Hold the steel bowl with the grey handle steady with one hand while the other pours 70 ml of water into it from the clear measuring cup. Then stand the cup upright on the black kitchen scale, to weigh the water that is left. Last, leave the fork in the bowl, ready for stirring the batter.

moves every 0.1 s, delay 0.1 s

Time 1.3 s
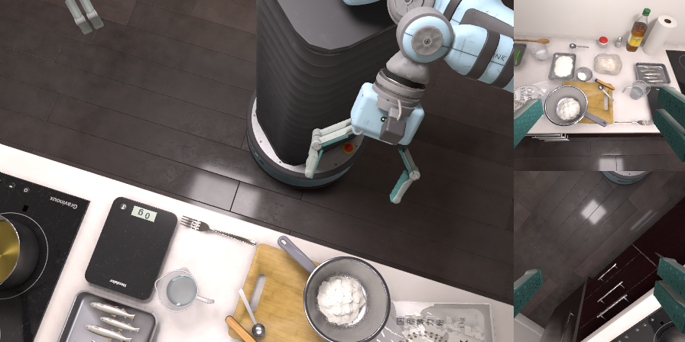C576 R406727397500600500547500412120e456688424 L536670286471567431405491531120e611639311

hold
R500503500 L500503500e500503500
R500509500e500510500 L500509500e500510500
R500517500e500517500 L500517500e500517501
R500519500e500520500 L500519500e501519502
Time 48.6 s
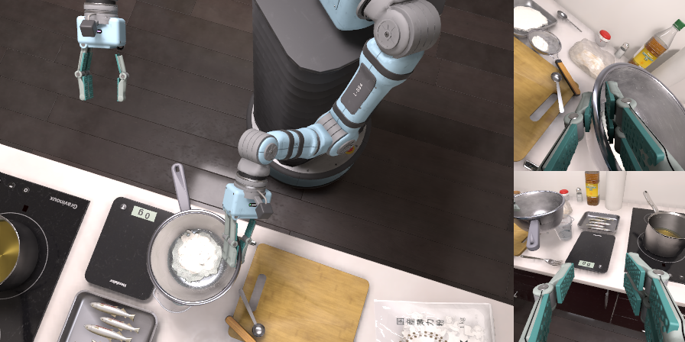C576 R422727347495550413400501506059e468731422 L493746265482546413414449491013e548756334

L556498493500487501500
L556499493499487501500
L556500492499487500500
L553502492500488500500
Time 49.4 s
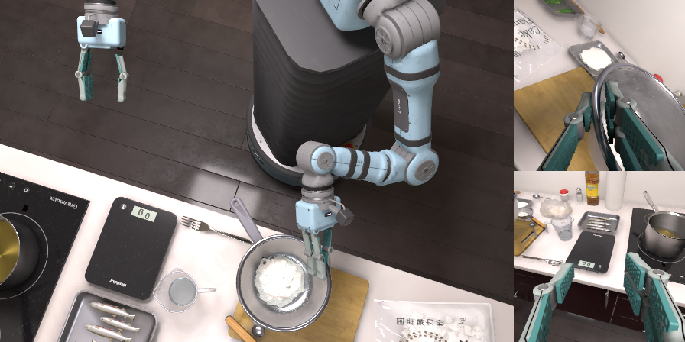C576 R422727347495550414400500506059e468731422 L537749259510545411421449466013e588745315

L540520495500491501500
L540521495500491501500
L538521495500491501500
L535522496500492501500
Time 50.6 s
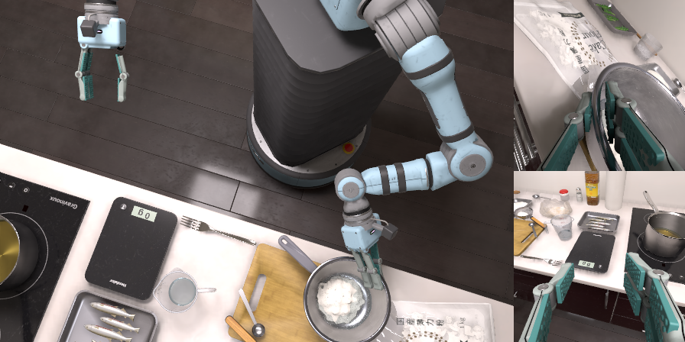C576 R422727347495550414400500506059e468732422 L569774254531545416431449448013e608732315

hold
hold
hold
hold
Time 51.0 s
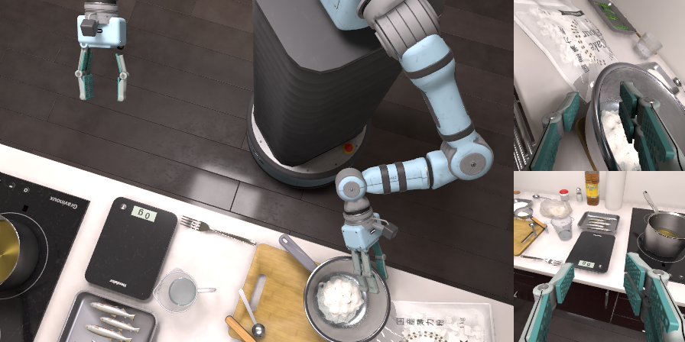C576 R422727347495550413400500506059e468732422 L569775255530545416431449448048e608732316

hold
hold
hold
hold
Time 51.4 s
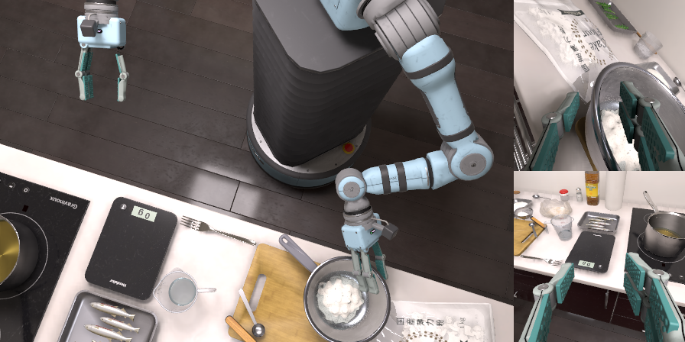C576 R422727347495550414400500506059e468732422 L569775254530545416431449448048e608732316

hold
hold
hold
hold
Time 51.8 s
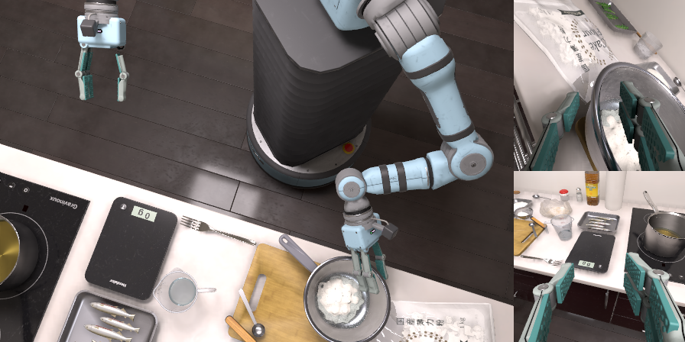C576 R422727347495550414400500506059e468732422 L569775254530545416431449448048e608732315

hold
L500499501
L500496503499499501500
L501492505
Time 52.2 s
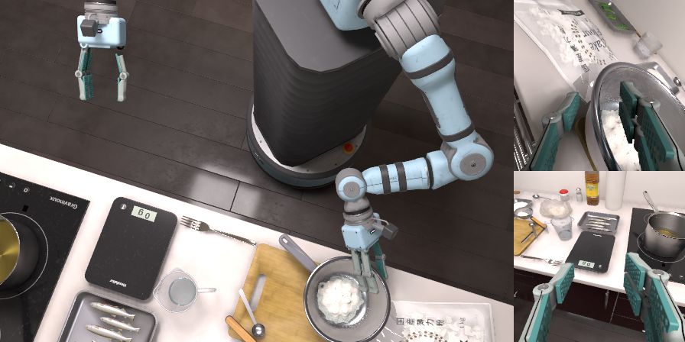C576 R422727347495550414400500506059e468732422 L569775255530545416431449448048e608732315

L503486509
L505480513
L505477515500500500500
L504477514499502499500
